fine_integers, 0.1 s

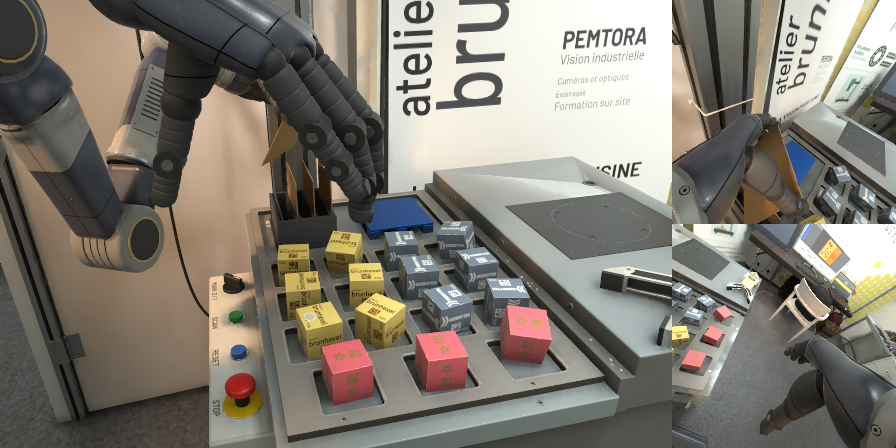R 398 -24 1040, 0 0 -100, 100 0 0, 96, tips 15 -12 123, 21 106 124, 4 106 125, -13 107 122, -28 104 102. L 368 552 943, 74 -24 -64, -31 -95 0, 96, tips 15 17 120, 21 -114 119, 4 -113 121, -13 -112 119, -28 -108 100. Base. Camera 458 -308 1157, -5 89 -44, 100 4 -2
39837,-2362,104001,22213,22210,-46,9600,1494,-1204,12306,2111,10564,12424,394,10632,12533,-1255,10668,12163,-2815,10436,10223,36805,55218,94269,26952,-4263,12735,9600,1534,1693,11972,2073,-11418,11905,399,-11281,12060,-1260,-11218,11886,-2808,-10792,9989,0,0,0

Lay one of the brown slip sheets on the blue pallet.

39853,-2361,103993,22212,22207,-38,9600,1492,-1200,12307,2112,10562,12425,393,10631,12533,-1256,10666,12164,-2816,10434,10224,39147,55265,93385,26989,-6739,10436,9600,1401,1340,12066,2071,-10734,12173,397,-11279,12065,-1250,-10949,11974,-2792,-10869,9928,-22,4,-1
